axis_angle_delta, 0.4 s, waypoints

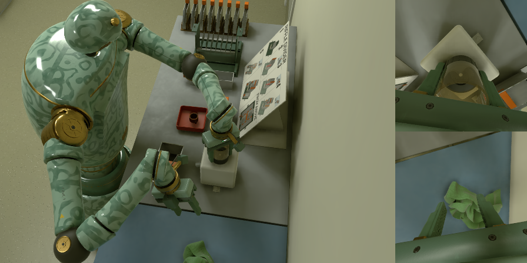R 471 -334 176, 39 -9 -92, 92 -2 39, 54. L 530 -91 130, 1 -1 -100, -82 -58 0, 57. Base. Camera 616 -854 1238, -13 60 -79, 98 18 -2

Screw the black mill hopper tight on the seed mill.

right position: -0.1 0.0 0.0; rotation: 0.00 -1.00 -0.02 0.1
left position: -0.2 -0.1 0.1; rotation: 0.04 -0.02 -1.00 18.1; gripper: 5.1
base: 0.0 0.0 0.0
